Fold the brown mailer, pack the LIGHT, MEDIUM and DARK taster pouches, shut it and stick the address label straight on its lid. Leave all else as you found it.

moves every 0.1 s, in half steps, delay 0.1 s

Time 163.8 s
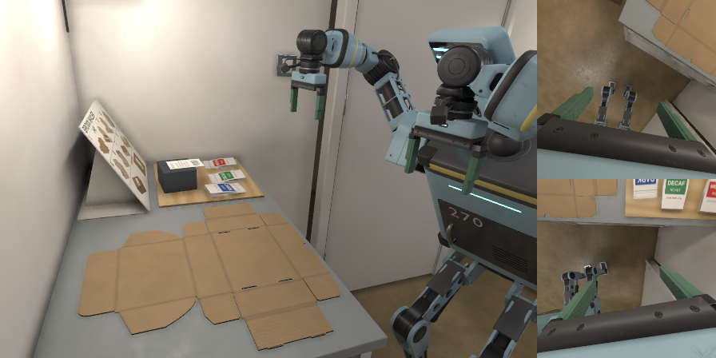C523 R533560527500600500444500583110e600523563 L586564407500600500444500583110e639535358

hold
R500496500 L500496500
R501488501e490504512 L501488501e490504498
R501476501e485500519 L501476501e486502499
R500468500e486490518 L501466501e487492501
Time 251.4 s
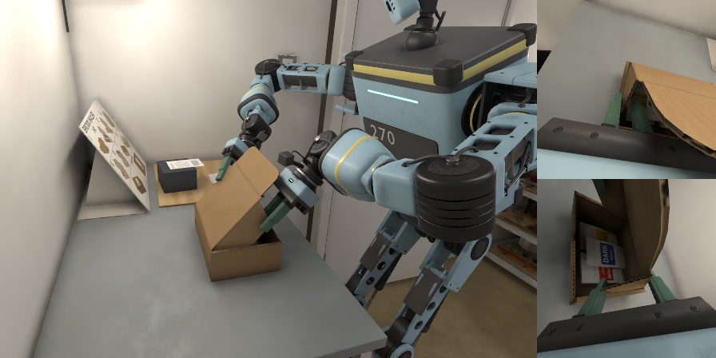C523 R480597462471556422431431477065e505535576 L500598415436573478467499594018e564549356

L556522517508500479500e504504496
L565524506505506473500
L542514478497516481500
L522496450491528487500
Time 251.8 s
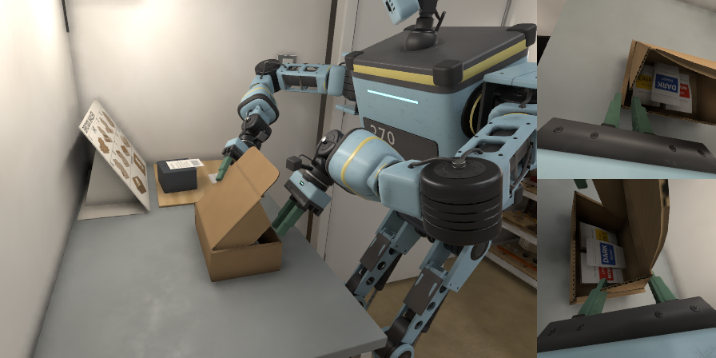C523 R480597462471555422431431477065e505535576 L510602416445582482470501595018e566550355

L513478431485538487500
L500456438482544484500
L483432461482548484500e525426474
L471418480482548484500e505422493
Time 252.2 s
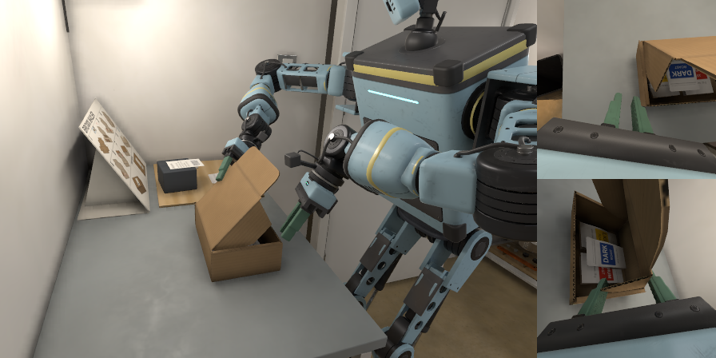C523 R480597462471555422431431477065e505536576 L512595404450586489500513599018e576541344

L468414491481546485500e493428507
L465414497481546485540
L462414500482548484540
L461422514482548484540
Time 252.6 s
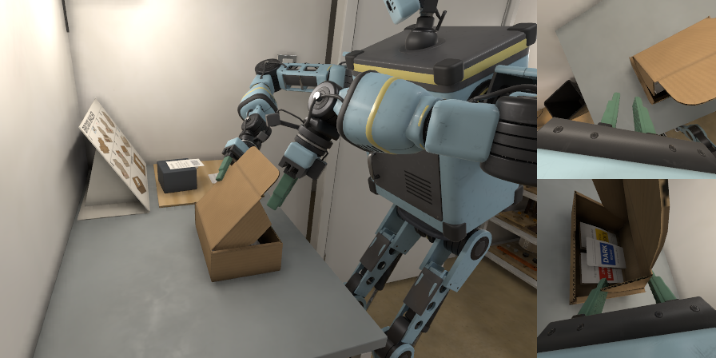C523 R480597462471556422431431477065e505535576 L505576402457590493536524590031e576526345

L459434538481548485538
L459458562481548485500
L464482579481546485500
L468498586481546485500e436484578
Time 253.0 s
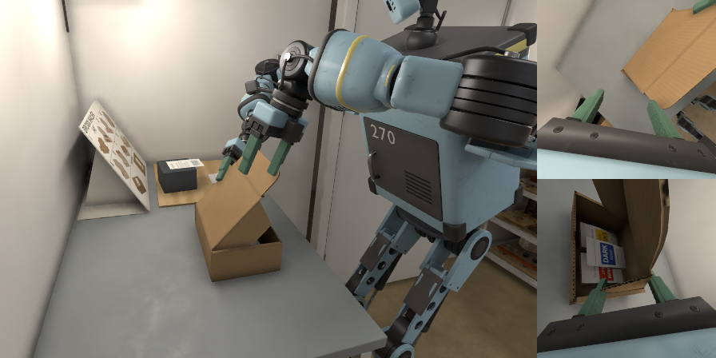C523 R480597462471556422431431477065e505535576 L496564412466594495568529568076e566517354

L469504588481546485500e439484585
L474506578484542485500
L479504563488534490500
L485504540492522494500
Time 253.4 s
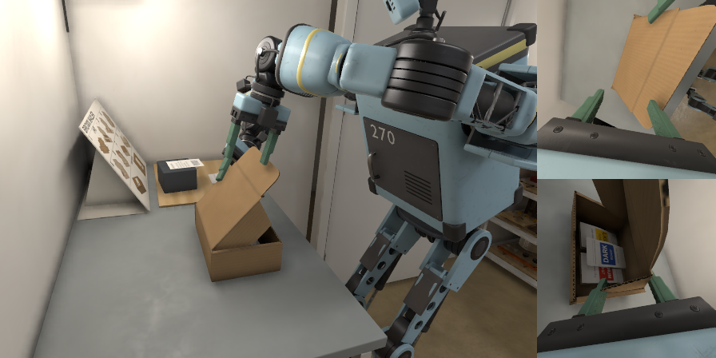C523 R480597462471556422431431476065e505535576 L490565430475596492589526538076e553514372

L494502517
L500502503500502500500
hold
hold
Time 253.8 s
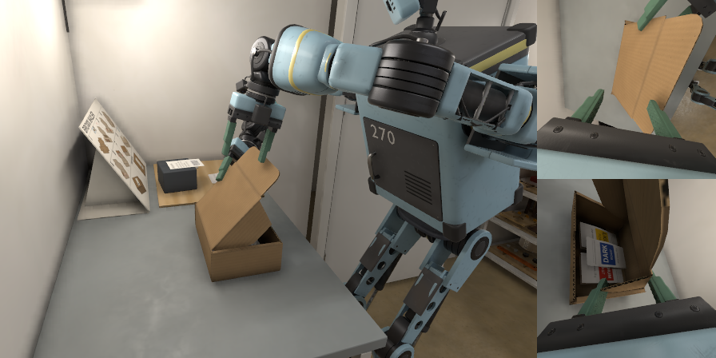C523 R480597462471555422431431477065e505535576 L489565433476597492592526531076e550514378

L521524508500500500503
L540550515500502500500
L536562513
R500502500 L522562507500502500490e499522493
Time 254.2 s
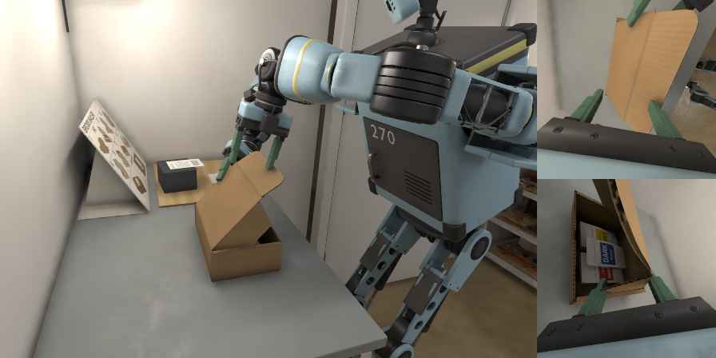C523 R480598462471555422432430476065e505536576 L494571435475597492592526530078e550516376

L508558503
L499552499500500500487
L487544495
L482538492499500501490
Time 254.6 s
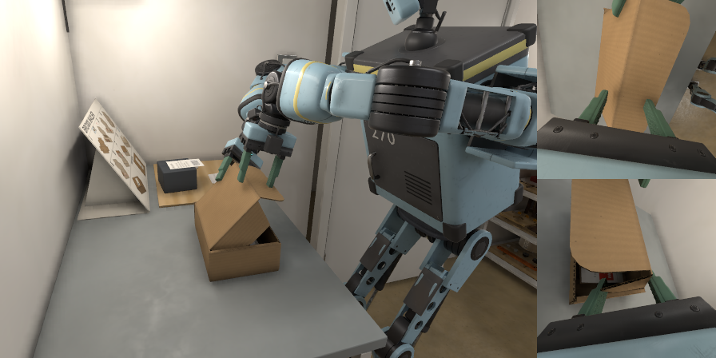C523 R479598463470555422432431477065e505536576 L496582436476597492592526530063e550521375

L480528493498500504500
L480520493497500508488
L485514495497500511500
L490516495497498508492
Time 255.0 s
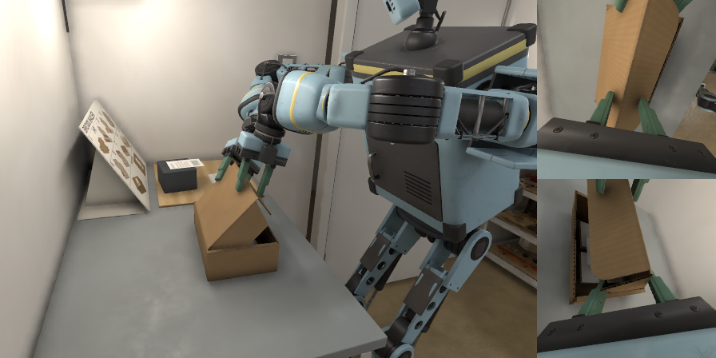C523 R479598463469555423431431478065e505536576 L492587435472596491591530529043e549524375

L490514495498498507500
L490516495498500504500
hold
hold
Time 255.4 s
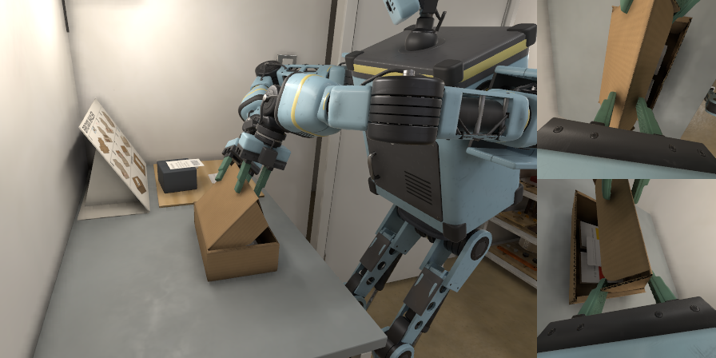C523 R479598463469555422432430478065e505537576 L491588434467594490589535529036e549525375

hold
hold
R504500499502496496523
R503500506
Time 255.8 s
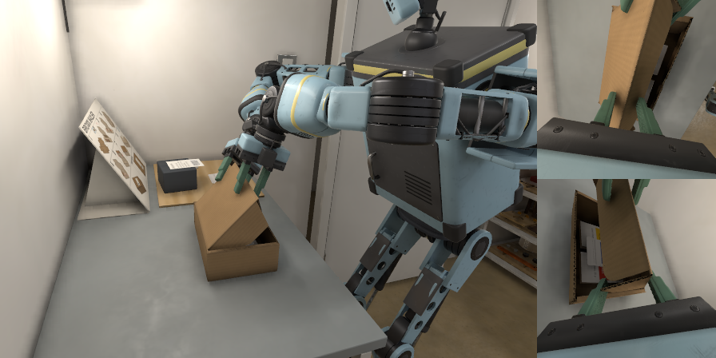C523 R479598463469555422432430478065e505537576 L491588434467594490589534529036e549525375

R490498542
R477492578501500499500 L497506497499500501500
R476480581500508506500 L499516499497500511500
R481472569499518514460 L503526500493502522500
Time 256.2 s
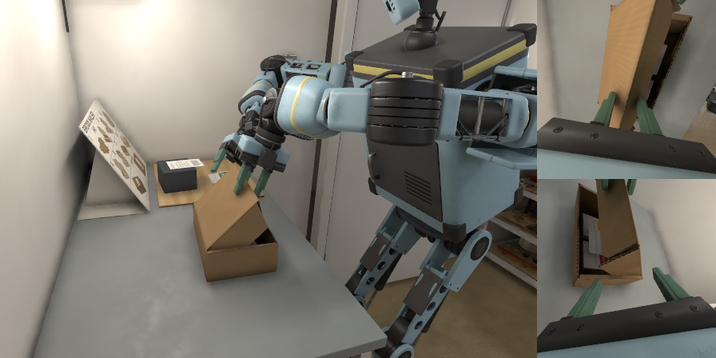C523 R476596474469555423432431478088e510532582 L491589434466593489589536528037e549525375

R479472581502530523460 L510534502492502527500
R475476606506538530460 L514534503490502528500e497510506
R476484622510542532460 L515536505490500528500e495514507
R476490625511544530471 L514534506492500527505e494520511
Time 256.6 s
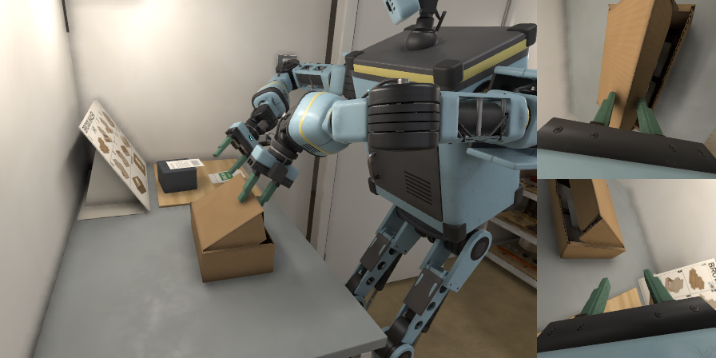C523 R471590493443549434442419490052e525536596 L493595435448584484580555524037e549527375

R473498622514544528500 L514534506495502521500
R470506619517542528500 L511528503498500513513
R461524614520542525500 L515524505503500492500
R454538604522542521500 L515516505507500472514
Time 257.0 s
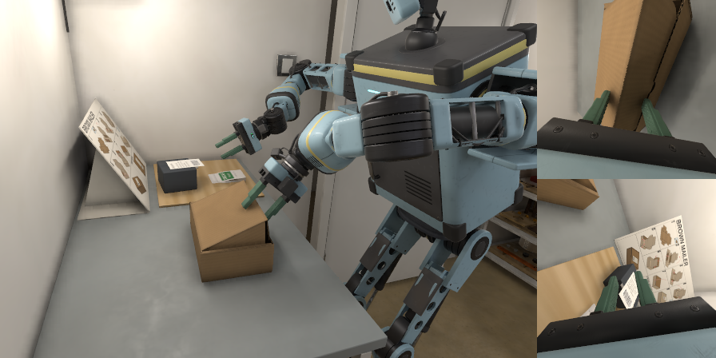C523 R465591520416540462458409497030e539536605 L496602436438576481573565523057e548532377

R458542582519532515500 L520514504510500464500
R465536556512518508500 L517510504510500464508
R479522530506508503500 L518512505512500462500
L518512505510500464500
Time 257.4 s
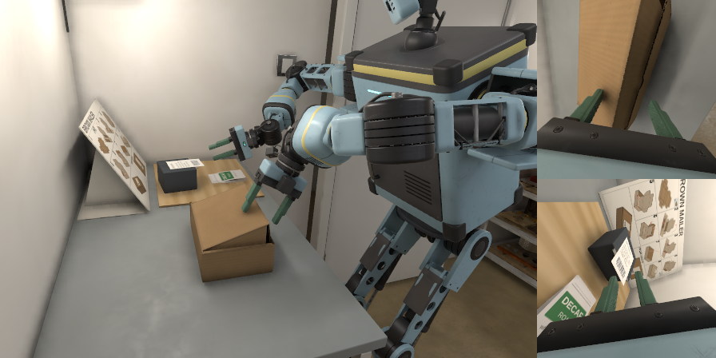C523 R456599535408534484466406494030e536537603 L500604437458590487586544526079e549532375

L515518505510500466500e499508501
L511524503510500472500e497512506
R500500500 L506528503505500485500
L503528500500500494500
